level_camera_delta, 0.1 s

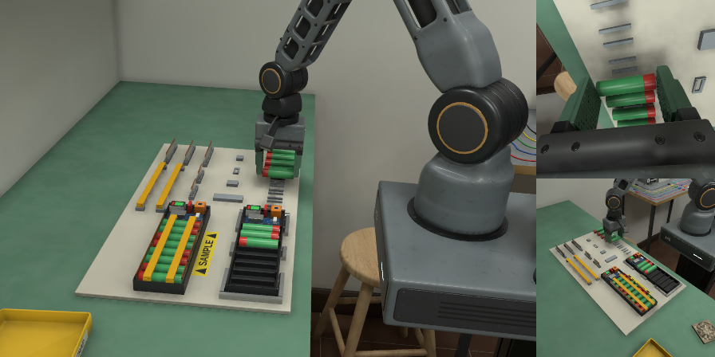R 44 515 1071, 0 100 0, -100 0 8, 64. Base. Camera 559, 2 45 89, 100 -5 0

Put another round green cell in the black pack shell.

R498475481500500500490 B500500500
